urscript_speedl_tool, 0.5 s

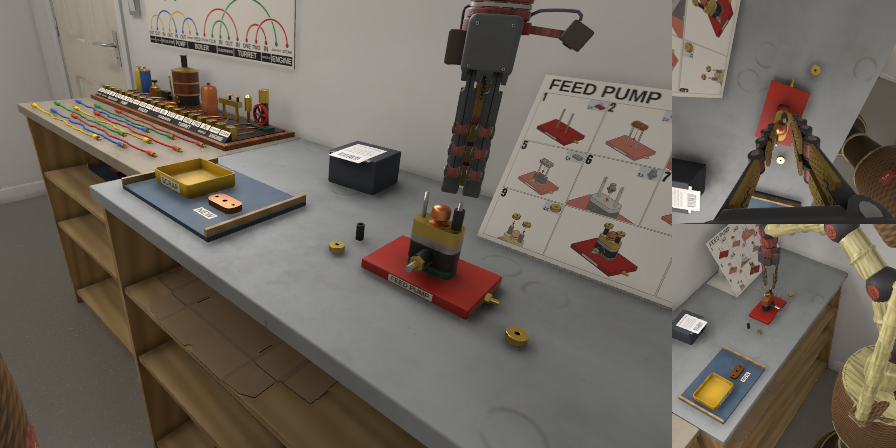R 171 168 493, -1 100 0, -35 0 -94, 24. Camera 1194, 3 45 89, 100 -6 0

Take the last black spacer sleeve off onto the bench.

speedl(in_tool([0.004, 0.001, 0.011, 0.00, 0.00, -0.02]), a=5)
rq_move(208)
